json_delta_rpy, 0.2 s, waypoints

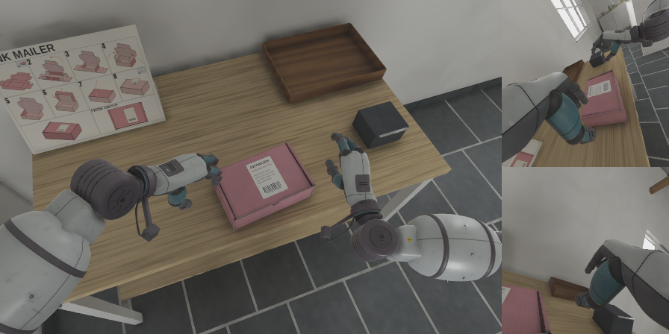R 681 -228 955, 84 -10 -53, 49 -24 83, 34, tips 21 21 154, 21 96 155, 9 54 93. L 673 132 979, 7 -16 -98, -43 89 -17, 61, tips 21 -17 153, 30 -99 155, 6 -99 154. Base. Camera 329 132 1658, 47 -17 -87, -33 -94 1

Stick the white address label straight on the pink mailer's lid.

{"done": true}
